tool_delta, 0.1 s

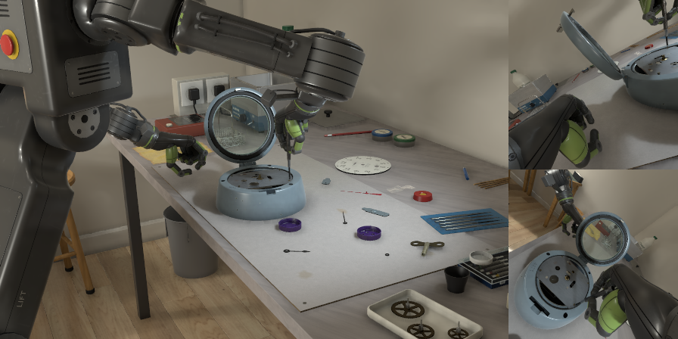R 61 431 1337, 2 99 10, -42 -9 90, 0, tips 18 36 106, 19 53 108, 7 45 62, -10 43 56, -22 42 51. L -171 528 1507, 37 93 -1, -79 31 -53, 3, tips 17 -34 107, 18 -60 107, 6 -43 74, -10 -40 66, -21 -39 59. Base. Camera 554, -1 33 94, 100 4 0

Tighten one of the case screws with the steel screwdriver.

R501502499498504461500t501512493i502488492m500500500r500500500l500500500 L500500500500500500501t500500500i500500500m500500499r500500500l500500500 B500500500
